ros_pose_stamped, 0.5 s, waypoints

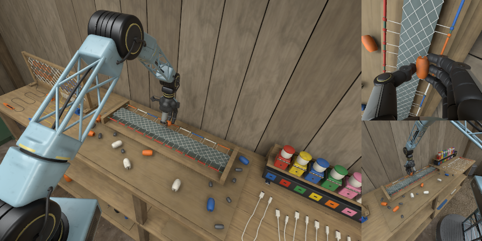R 766 -292 116, -4 2 -100, 95 -30 -4, 26, tips 0 -24 174, 30 22 177, 0 26 178, -30 20 176. Base. Camera -111 -324 878, 76 -4 -65, 1 -100 7
pose: {position: {x: 0.7656, y: -0.2922, z: 0.1159}, orientation: {x: -0.807, y: -0.590, z: 0.010, w: 0.019}}
gripper: {position: 0.0263}
thumb: {thumb_x: 0.0000, thumb_y: -0.0235, thumb_z: 0.1740}
index: {index_x: 0.0303, index_y: 0.0215, index_z: 0.1770}
middle: {middle_x: 0.0000, middle_y: 0.0261, middle_z: 0.1781}
ring: {ring_x: -0.0303, ring_y: 0.0199, ring_z: 0.1765}
base: {forward: 0.0000, left: 0.0000, turn_left: 0.000}

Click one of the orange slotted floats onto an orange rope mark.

pose: {position: {x: 0.7969, y: -0.3343, z: 0.1093}, orientation: {x: -0.863, y: -0.505, z: 0.009, w: 0.014}}
gripper: {position: 0.0116}
thumb: {thumb_x: 0.0000, thumb_y: 0.0085, thumb_z: 0.1581}
index: {index_x: 0.0303, index_y: 0.0037, index_z: 0.1702}
middle: {middle_x: 0.0000, middle_y: 0.0002, middle_z: 0.1681}
ring: {ring_x: -0.0303, ring_y: 0.0044, ring_z: 0.1707}
